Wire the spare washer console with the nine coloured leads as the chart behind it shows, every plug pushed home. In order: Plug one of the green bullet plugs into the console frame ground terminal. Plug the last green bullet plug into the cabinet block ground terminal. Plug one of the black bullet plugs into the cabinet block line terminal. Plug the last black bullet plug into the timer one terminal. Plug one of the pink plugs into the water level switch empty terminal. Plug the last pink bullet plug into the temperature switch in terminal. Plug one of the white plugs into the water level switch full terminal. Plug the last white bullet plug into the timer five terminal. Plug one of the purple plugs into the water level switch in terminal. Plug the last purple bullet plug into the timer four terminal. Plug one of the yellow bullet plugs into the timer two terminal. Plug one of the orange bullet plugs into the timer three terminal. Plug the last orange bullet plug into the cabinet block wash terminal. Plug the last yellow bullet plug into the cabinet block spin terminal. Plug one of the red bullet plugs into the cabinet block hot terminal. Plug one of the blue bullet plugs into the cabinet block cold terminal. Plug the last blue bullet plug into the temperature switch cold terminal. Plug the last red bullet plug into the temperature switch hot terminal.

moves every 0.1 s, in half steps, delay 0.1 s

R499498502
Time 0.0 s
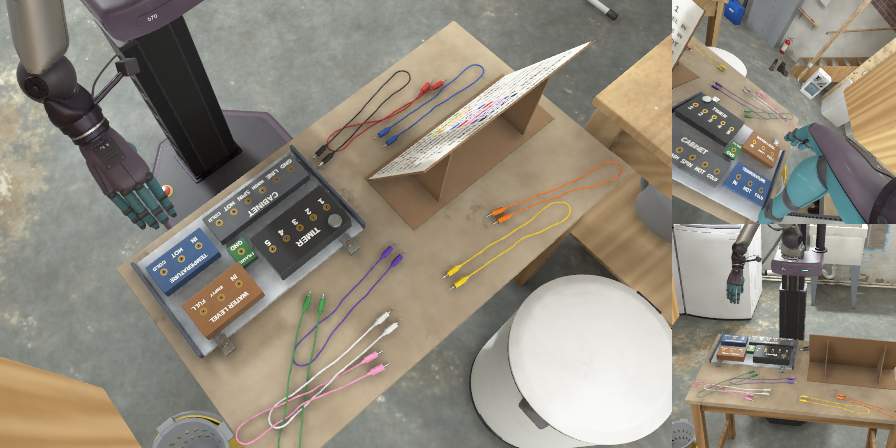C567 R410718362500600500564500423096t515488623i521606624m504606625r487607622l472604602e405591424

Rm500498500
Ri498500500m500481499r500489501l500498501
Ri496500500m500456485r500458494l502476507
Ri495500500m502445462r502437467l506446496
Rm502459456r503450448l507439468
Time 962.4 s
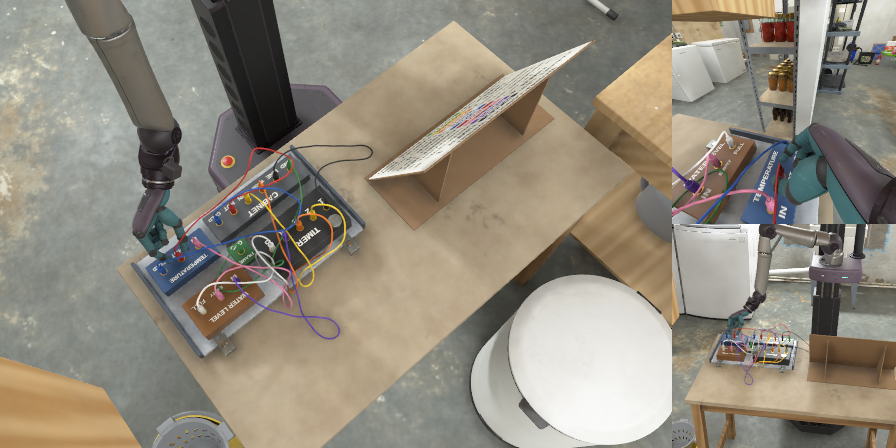C567 R406770353540579453424500436010t515529624i515565625m506543574r490540566l479539560e401647419

R470456540
R463434545
R463418549e470422560
R464404548
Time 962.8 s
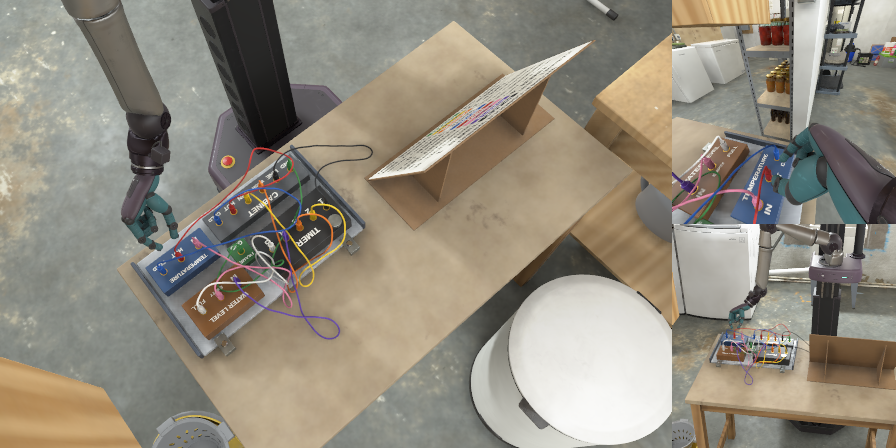C567 R401763358539579453423500436010t515529624i515565625m506544574r490540566l479539560e397640424

R467396543
R472402536
R478412531
R484430526
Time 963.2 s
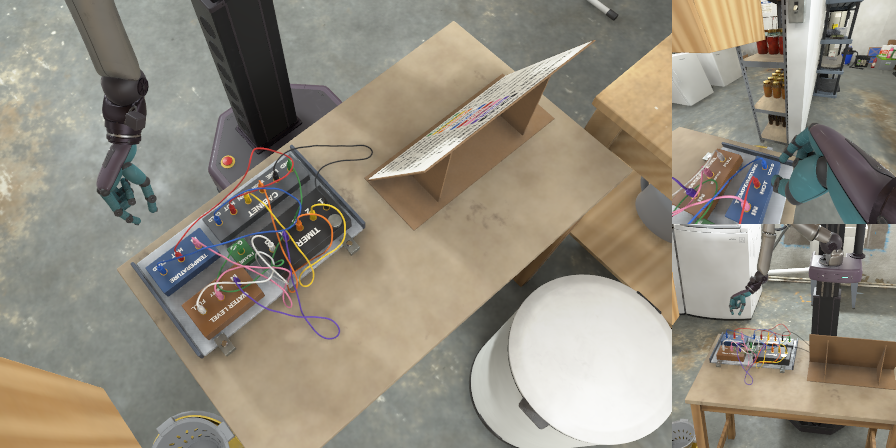C567 R395747366539579452423499436010t515529624i515565625m506544574r490540566l479539560e395624435

R487446518
R492466511
hold
hold
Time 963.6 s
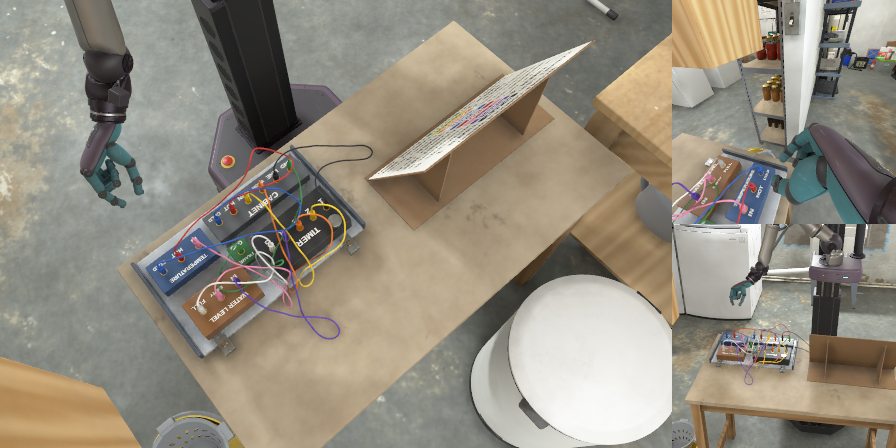C567 R392737369539579453423500436010t515529624i515565625m506544574r490540566l479539560e395616442

hold
hold
hold
hold
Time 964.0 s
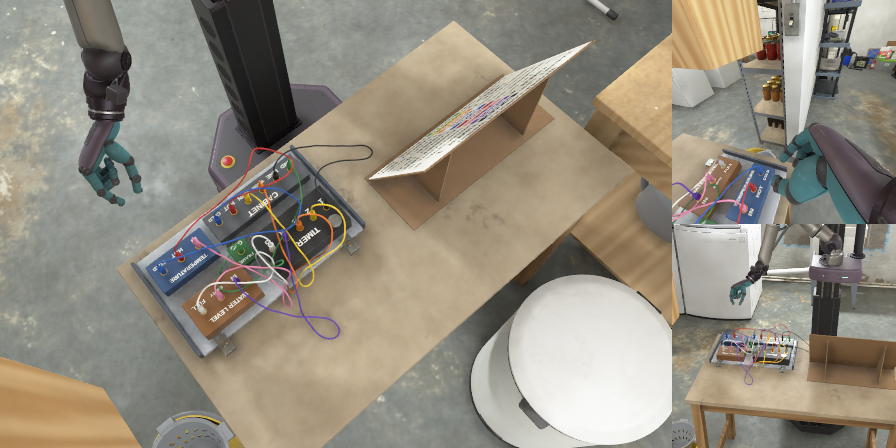C567 R392736369540579453423500436010t515529624i515565625m506544574r490540566l479539560e395615443

hold
hold
hold
hold
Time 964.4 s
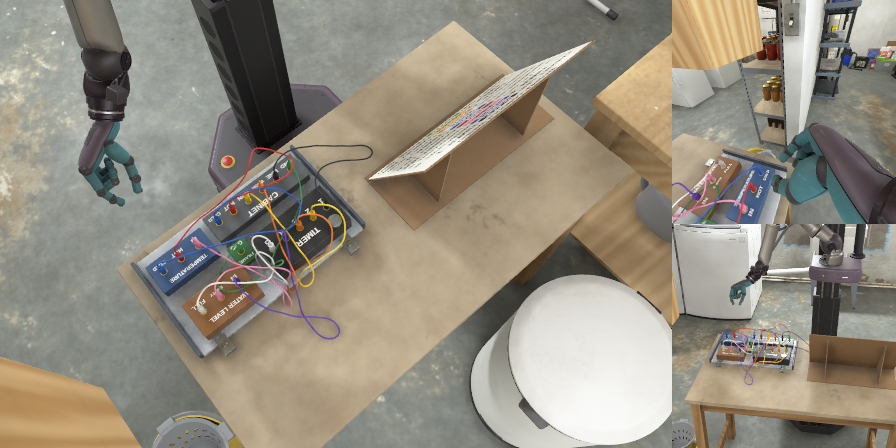C567 R392736369540579453424500436010t515529624i515565625m506544574r490540566l479539560e395615443

hold
R500498503
done
